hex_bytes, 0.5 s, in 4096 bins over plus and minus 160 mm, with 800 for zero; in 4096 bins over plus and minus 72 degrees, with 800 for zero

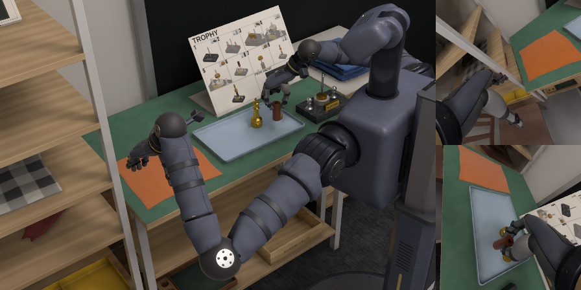R 134 1037 1633, 0 100 0, -100 0 10, 20, tips 15 28 125, 24 63 125, 6 64 126, -10 40 59, -21 39 54. L -214 910 1139, 0 100 0, 71 0 -70, 96, tips 15 12 123, 21 -106 124, 4 -106 125, -13 -107 122, -28 -104 102. Base. Camera 1918, -4 59 81, 100 6 0

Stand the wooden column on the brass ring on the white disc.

4FB4805097FD7F7924F1C80C8357E78027DF7FD8037E27F27F68137E87FC80E7EA800800800800800800000800800800800800800800800800800800800800800800800800800
